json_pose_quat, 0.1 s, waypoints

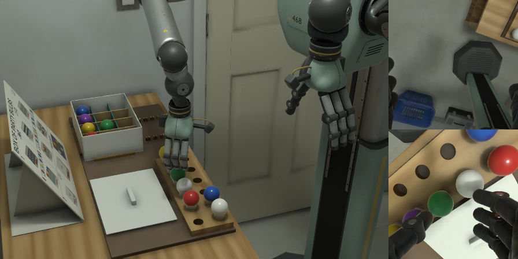R 451 -136 138, 0 0 -100, 73 69 0, 46, tips 0 -33 145, 23 31 146, 0 31 146, -23 31 146. L 396 296 446, 0 0 -100, 0 -100 0, 126, tips 0 76 145, 23 -74 147, 0 -74 147, -23 -74 147. Base. Camera 1145 987 1014, -47 -72 -51, -84 55 0
{"right": {"position": [0.451, -0.136, 0.138], "rotation": [0.002, -0.395, -0.919, -0.001], "gripper": 0.046, "thumb": [0.000, -0.033, 0.145], "index": [0.023, 0.031, 0.146], "middle": [0.000, 0.031, 0.146], "ring": [-0.023, 0.031, 0.146]}, "left": {"position": [0.396, 0.296, 0.446], "rotation": [0.002, -1.000, 0.000, 0.002], "gripper": 0.126, "thumb": [0.000, 0.076, 0.145], "index": [0.023, -0.074, 0.147], "middle": [0.000, -0.074, 0.147], "ring": [-0.023, -0.074, 0.147]}, "base": [0.000, 0.000, 0.000]}

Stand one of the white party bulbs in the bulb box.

{"right": {"position": [0.439, -0.036, 0.137], "rotation": [0.003, -0.445, -0.896, 0.000], "thumb": [0.000, -0.032, 0.145]}, "left": {"position": [0.396, 0.297, 0.446], "rotation": [0.000, -1.000, -0.001, 0.001]}}
